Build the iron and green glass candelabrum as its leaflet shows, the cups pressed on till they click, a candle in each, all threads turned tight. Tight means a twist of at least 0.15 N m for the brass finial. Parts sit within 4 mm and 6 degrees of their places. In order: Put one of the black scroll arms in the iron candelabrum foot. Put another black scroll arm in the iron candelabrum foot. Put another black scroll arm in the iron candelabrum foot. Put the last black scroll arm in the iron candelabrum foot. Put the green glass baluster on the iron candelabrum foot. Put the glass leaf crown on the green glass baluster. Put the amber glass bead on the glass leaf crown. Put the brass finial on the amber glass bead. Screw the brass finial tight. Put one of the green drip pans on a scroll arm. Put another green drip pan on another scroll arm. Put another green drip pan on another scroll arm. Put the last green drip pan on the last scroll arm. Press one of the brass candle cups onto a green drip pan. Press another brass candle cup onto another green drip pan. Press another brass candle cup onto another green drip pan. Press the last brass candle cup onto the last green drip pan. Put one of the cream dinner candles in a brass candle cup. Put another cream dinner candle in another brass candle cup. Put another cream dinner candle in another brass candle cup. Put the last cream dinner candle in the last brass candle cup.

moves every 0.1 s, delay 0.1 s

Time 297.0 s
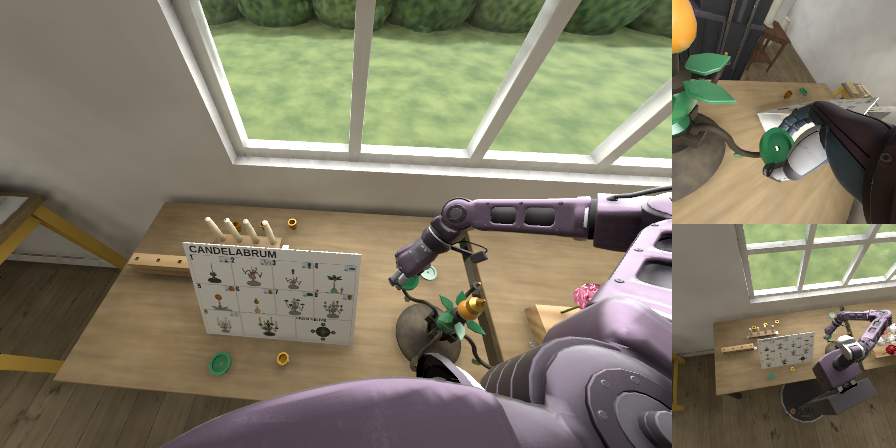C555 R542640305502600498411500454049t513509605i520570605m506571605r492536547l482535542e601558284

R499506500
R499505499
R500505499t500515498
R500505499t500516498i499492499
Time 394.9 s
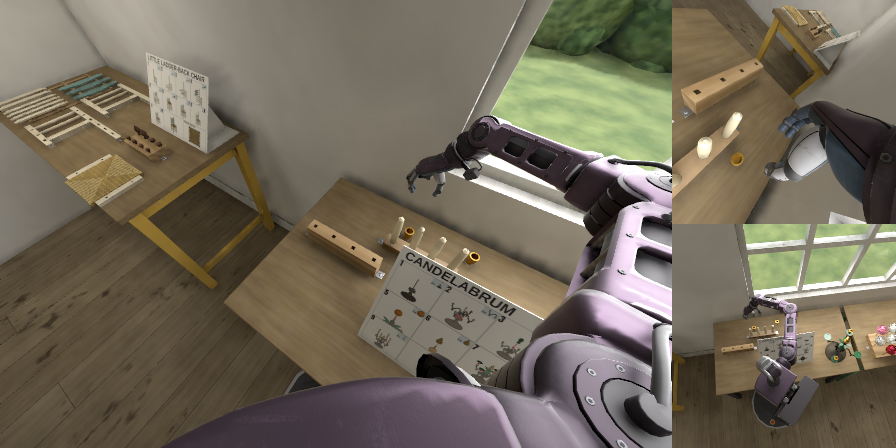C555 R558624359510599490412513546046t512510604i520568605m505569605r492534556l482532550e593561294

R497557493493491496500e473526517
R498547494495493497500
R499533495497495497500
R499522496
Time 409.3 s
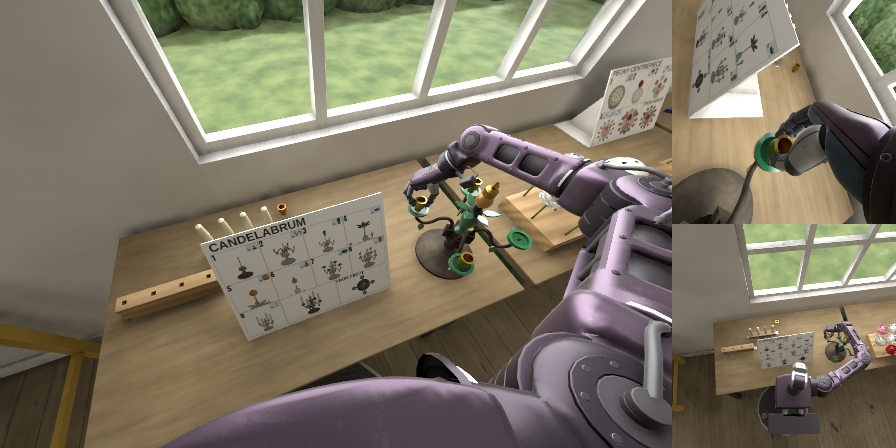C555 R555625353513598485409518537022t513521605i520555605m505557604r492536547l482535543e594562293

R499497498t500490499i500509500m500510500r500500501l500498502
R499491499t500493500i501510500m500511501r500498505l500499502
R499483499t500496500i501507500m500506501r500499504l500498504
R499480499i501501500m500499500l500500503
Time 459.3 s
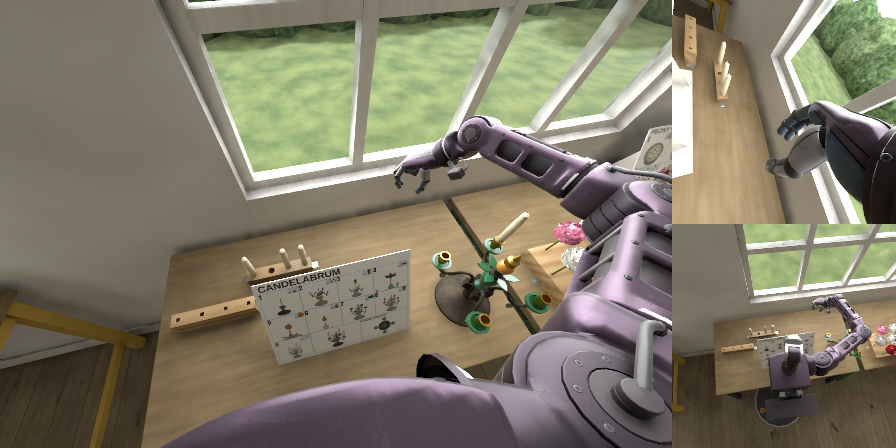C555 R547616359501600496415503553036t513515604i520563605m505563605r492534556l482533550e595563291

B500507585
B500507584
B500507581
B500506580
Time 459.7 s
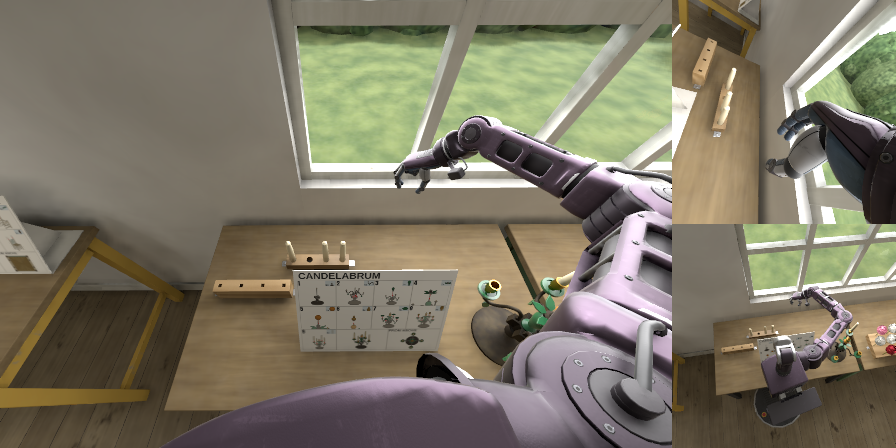C555 R547616359501600496415503553036t513515604i520563605m505563605r492534556l482533550e598563288

B500506575
B500506570
B500506565
B500505556
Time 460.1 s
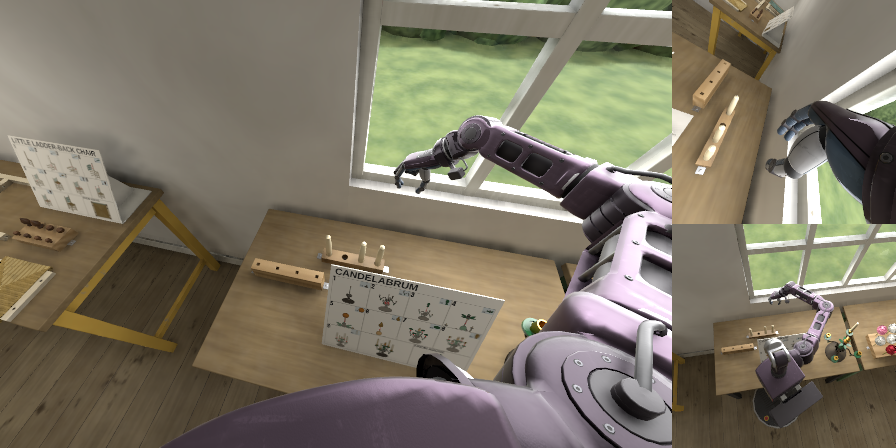C555 R547616359501600496415503553036t513515604i520563605m505563605r492534556l482533550e597563289

B500504549
B500503541
B500502532
B500502521
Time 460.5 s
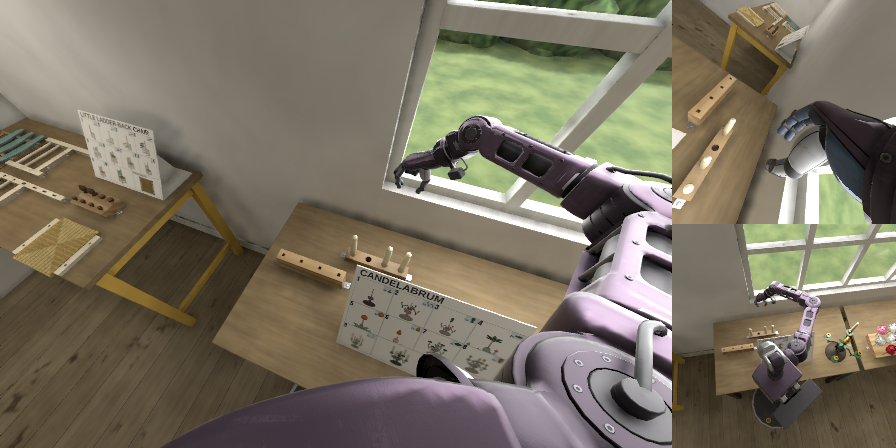C555 R547616359501600496415503553036t513515604i520563605m505563605r492534556l482533550e596563290

B500501511
hold
hold
hold
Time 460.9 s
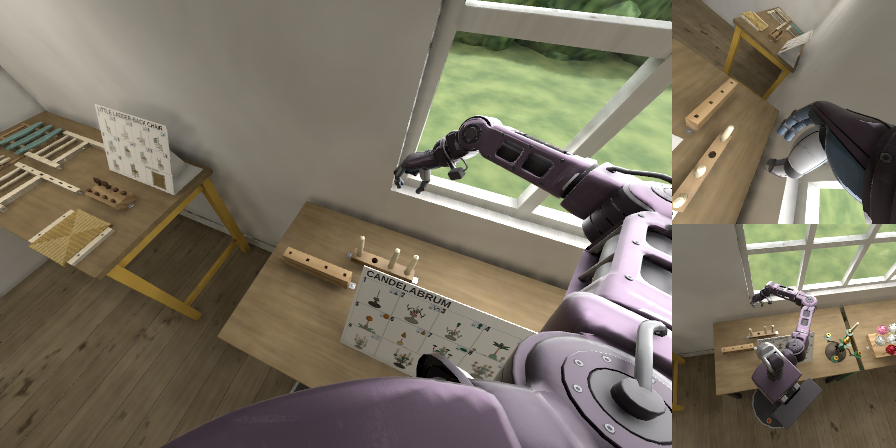C555 R547616359501600496415503553036t513515604i520563605m505563605r492534556l482533550e595563291

R492506497
R484515496500499500500
R475531493501497500500
R469543492502496500500
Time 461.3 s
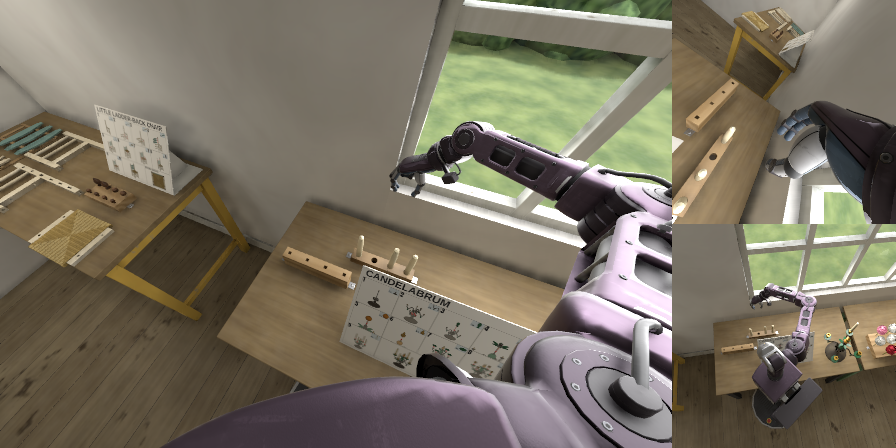C555 R543620358501600496415503552036t513515604i520563605m505563605r492534556l482533550e594564292

R465553490502495500500
R464557490502494501500
R465557490502494501500
R468554491502494501500e476528508
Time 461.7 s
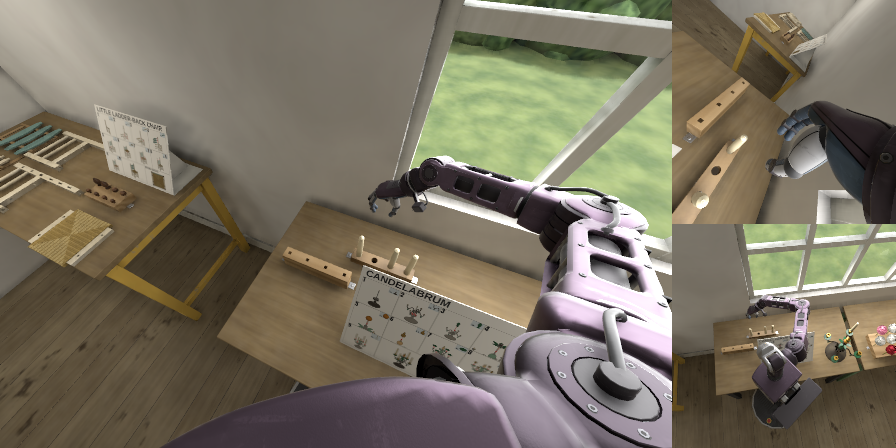C555 R531640355501600498411502546036t513515604i520563605m505563605r492534556l482533550e588573295

R473546492502496500500e477524507
R479537494502497500500e481520504
R486527495e486516502
R491519497
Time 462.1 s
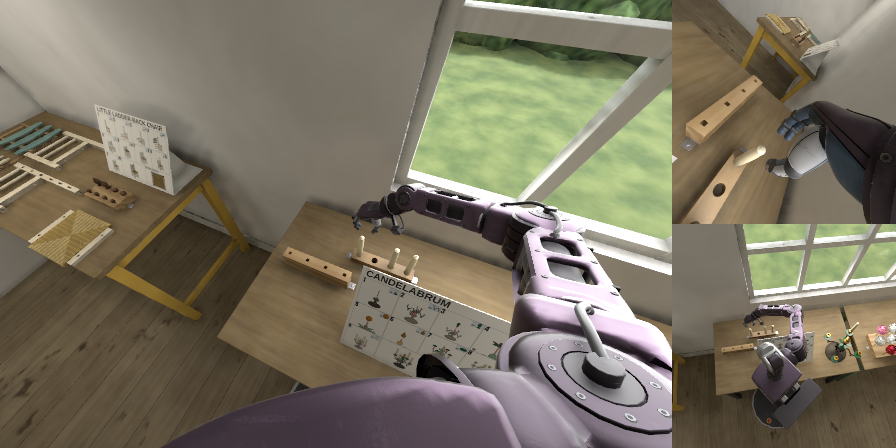C555 R521657353500600500409500541036t513515604i520563605m505563605r492534556l482533550e580583298

R496510498
hold
hold
R499499499500499500500
hold
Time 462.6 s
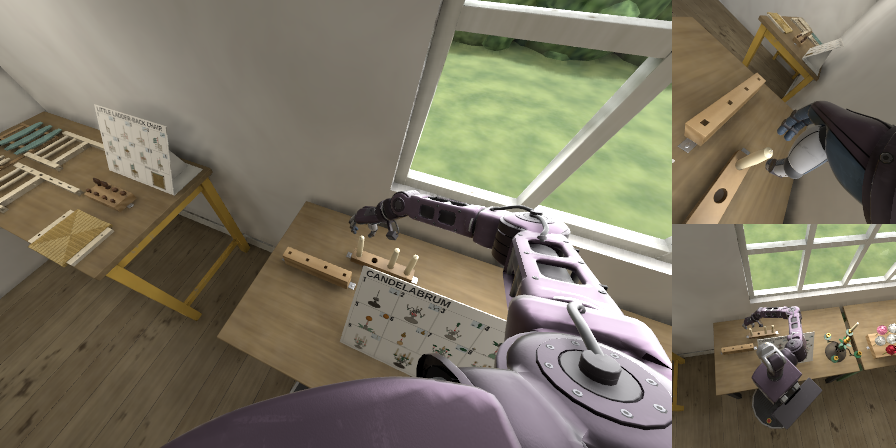C555 R520661352500600500409500541036t513515604i520563605m505563605r492534556l482533550e577586298

hold
hold
R499507499
R499516499
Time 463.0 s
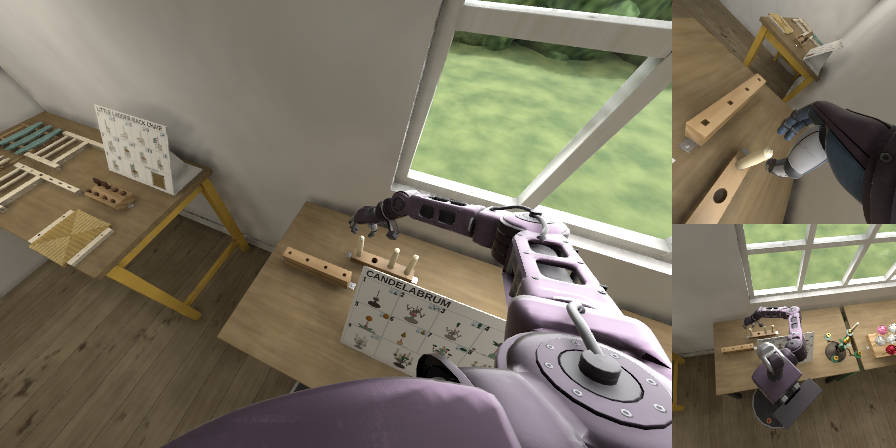C555 R520661352500600500408500540036t513515604i520563605m505563605r492534556l482533550e577586298

R498526500
R498531501
R498533501
R499530500
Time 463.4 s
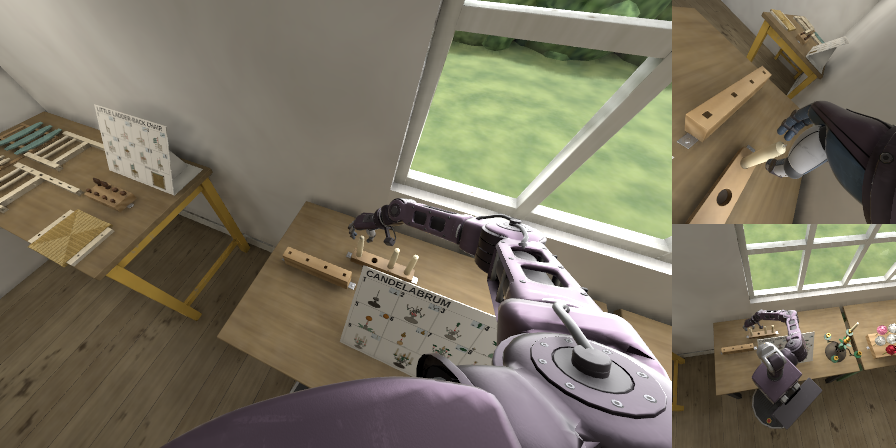C555 R520671353500600500408500540036t513515604i520563605m505563605r492534556l482533550e572592298

R499524499
R499517499
R499509499
hold
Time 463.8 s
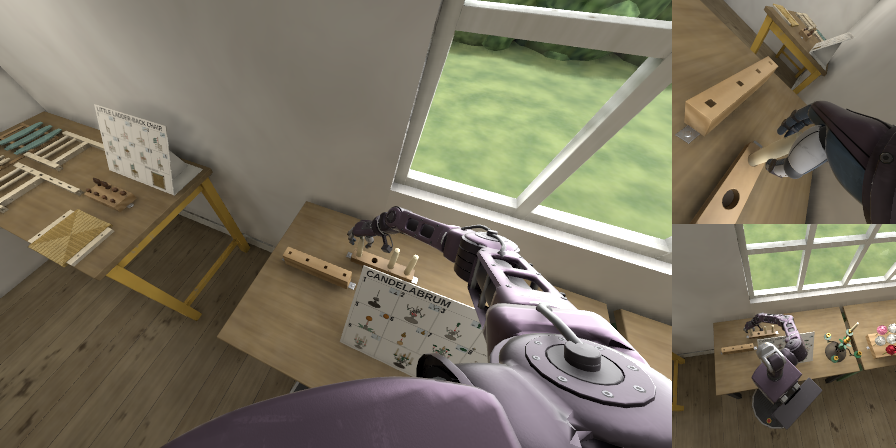C555 R520679353500600500408500540036t513515604i520563605m505563605r492534556l482533550e565598296

hold
hold
Rt501507500i498495500m498495501
Rt501511500i499496501m498496501
Rt501511500i500496501m498496501
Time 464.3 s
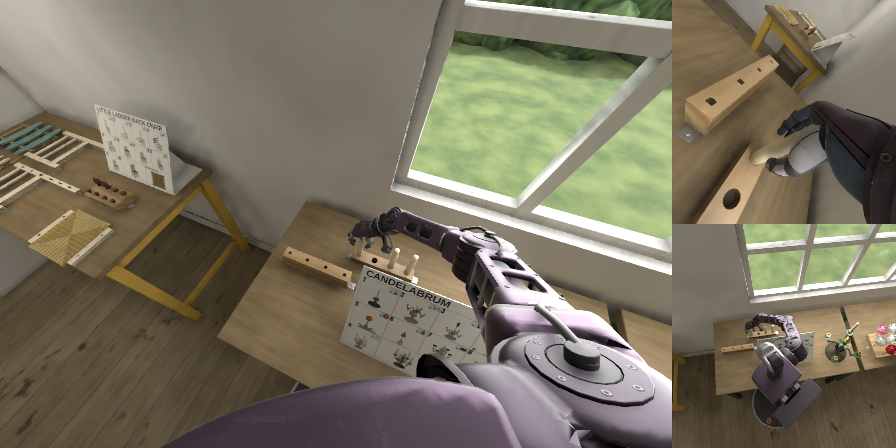C555 R520681353500600500408500540034t513516604i519562605m505562605r492534556l482533550e564599296

Ri500496500m499495500
R499499499i500495500m500494500
Ri500495500m500494499
Ri500496500m501494499
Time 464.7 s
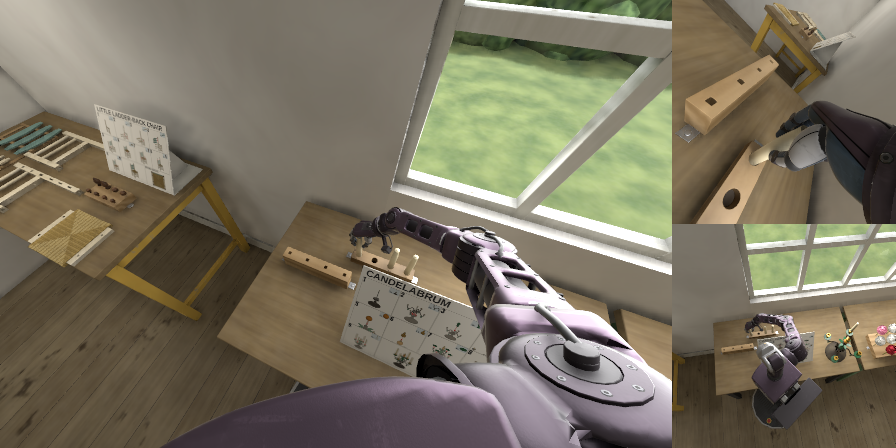C555 R520681353500600500408500540017t514526605i519556606m503555606r492534556l482533550e564599296

Rt500503500i499495500m501493498
Rt500505499i499495499m501493498
Rt500507498i499495499m500493497
Rt499509498
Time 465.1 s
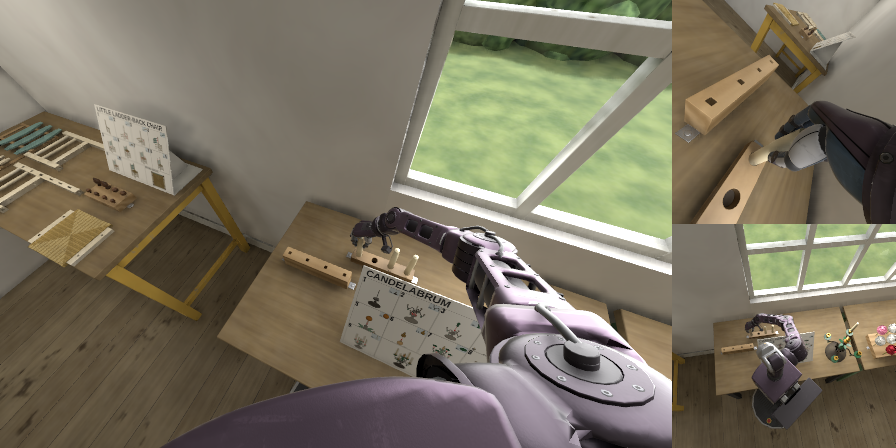C555 R520680353500600500408500540015t514524605i518553606m504551605r492534556l482533550e564599296

Rt499510498
Rt499512497
R499496499
R499492499
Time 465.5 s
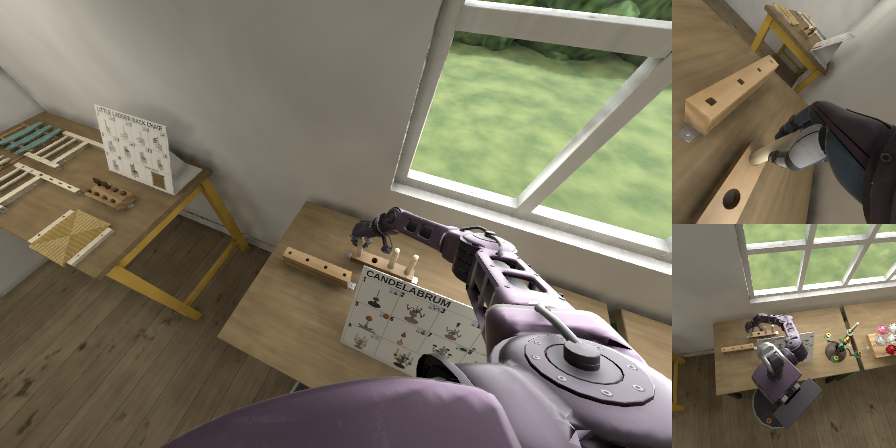C555 R520680353500600500408500540014t513525605i518553606m503550605r492534556l482533550e564599296

R499487499
R500484499
R500480499
R499477499e515483504
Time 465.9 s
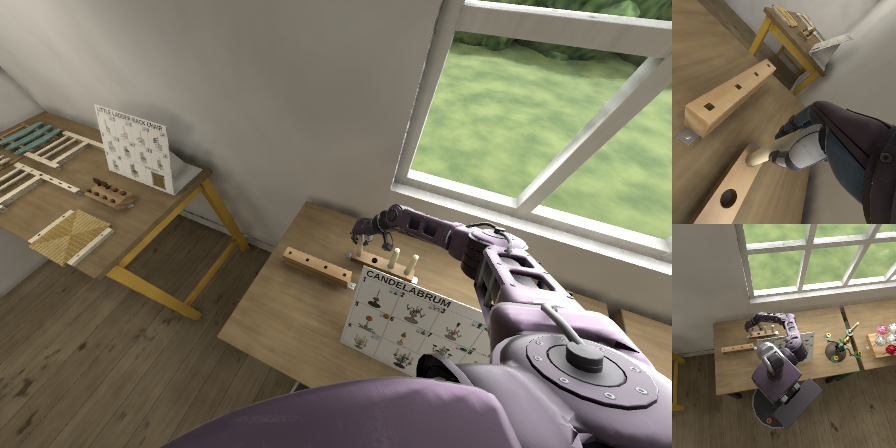C555 R520676353500600500408500540014t513525605i518553606m503551605r492534556l482533550e567597297

R499470499e518478505
R499460499
R499447499
R499436499
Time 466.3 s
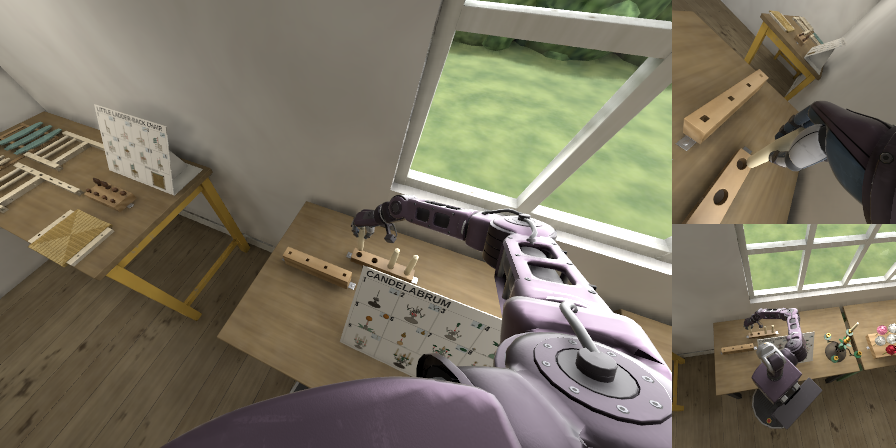C555 R519663353500600500409500540014t513525605i518553606m503551605r492534556l482533550e574589298

R500429499
R499425499e521463501
R499427499e518464500
R499431499e514469499
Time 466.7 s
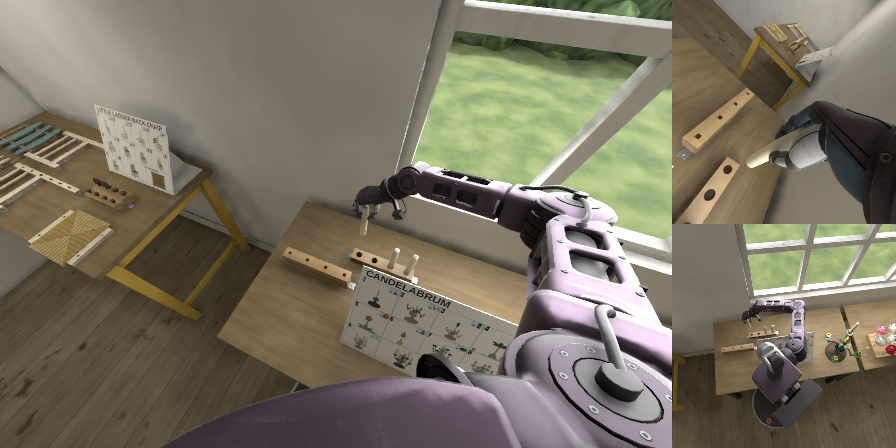C555 R519636353500600501409500540014t513525605i518553606m503551605r492534556l482533550e583575299

R499437499e510472500
R499447499
R498459499
R498471499
